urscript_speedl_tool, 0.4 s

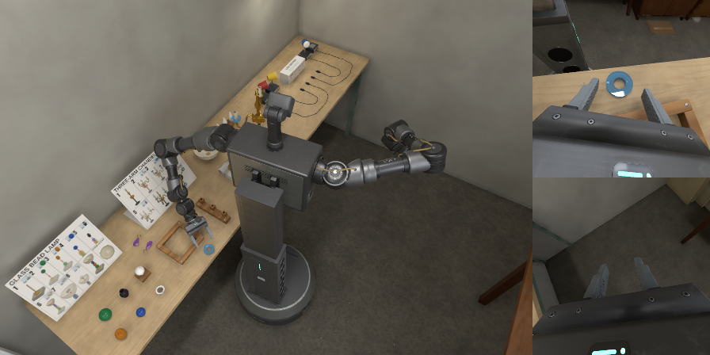R 638 1424 1210, 51 77 39, 60 1 -80, 46. L -382 1701 852, 42 68 -60, -82 0 -57, 76. Base. Camera 1752, -3 80 59, 100 4 0

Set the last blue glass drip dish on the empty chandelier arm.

speedl(in_tool([0.000, 0.000, 0.000, 0.00, 0.00, 0.00]), a=5) # right
rq_move(148) # right
speedl(in_tool([-0.008, -0.003, 0.037, 0.00, 0.00, 0.00]), a=5) # left
rq_move(80) # left
set_base([0.000, 0.000, 0.000])
